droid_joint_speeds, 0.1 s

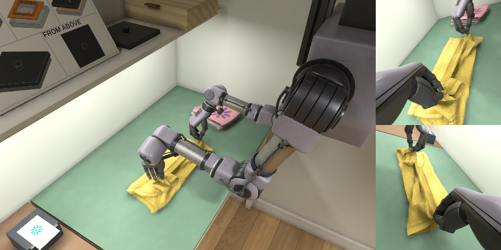R joints 13 -8 84 16 -80 -38, 486 -146 56, -21 1 -98, 74 66 -16, 0, tips 15 49 120, 21 55 125, 5 55 125, -11 51 122, -29 52 110. L joints 13 -6 87 16 -83 -36, 488 160 77, -22 0 -98, -75 64 17, 0, tips 15 -45 122, 21 -57 126, 5 -55 125, -11 -50 122, -29 -51 109. Torso joints 644. Base. Camera -2 786 938, 41 -68 -61, -85 -52 1

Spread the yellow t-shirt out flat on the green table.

[-0.22, -0.02, 0.35, 0.03, 0.04, -0.11, 1.00, 0.000, 0.000, 0.000, 0.000, 0.000, 0.000, 0.000, 0.000, 0.000, 0.000, 0.000, 0.000, 0.000, 0.000, 0.000, -0.23, 0.02, 0.43, 0.11, -0.04, -0.10, 1.00, 0.000, 0.000, 0.000, 0.000, 0.000, 0.000, 0.000, 0.000, 0.000, 0.000, 0.000, 0.000, 0.000, 0.000, 0.000, 0.000, 0.000, 0.000, 0.00]
